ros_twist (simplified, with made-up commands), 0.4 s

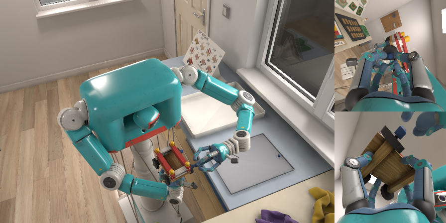R 384 0 363, 0 0 100, -100 0 0, 93, tips 0 -53 123, 39 0 123, 0 53 123, -41 0 124. L 426 91 366, 0 -100 0, 39 0 92, 25, tips 0 19 123, 19 0 123, 0 -19 123, -19 0 123. Base. Camera 919 -254 1203, -66 31 -68, 48 88 -6

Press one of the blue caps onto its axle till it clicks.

right_twist: {linear: {x: 0.000, y: 0.000, z: 0.000}, angular: {x: 0.00, y: 0.00, z: 0.00}}
right_gripper: {position: 0.078}
right_thumb: {thumb_x: 0.000, thumb_y: 0.000, thumb_z: 0.000}
right_index: {index_x: 0.000, index_y: 0.000, index_z: 0.000}
right_middle: {middle_x: 0.000, middle_y: -0.002, middle_z: 0.000}
right_ring: {ring_x: 0.000, ring_y: 0.000, ring_z: 0.000}
left_twist: {linear: {x: 0.000, y: -0.007, z: -0.001}, angular: {x: 0.00, y: 0.00, z: 0.00}}
left_gripper: {position: 0.015}
left_thumb: {thumb_x: 0.000, thumb_y: -0.013, thumb_z: 0.000}
left_index: {index_x: -0.011, index_y: 0.000, index_z: -0.001}
left_middle: {middle_x: 0.000, middle_y: 0.013, middle_z: 0.000}
left_ring: {ring_x: 0.013, ring_y: 0.000, ring_z: 0.000}
cmd_vel: {linear: {x: 0.000, y: 0.000}, angular: {z: 0.000}}
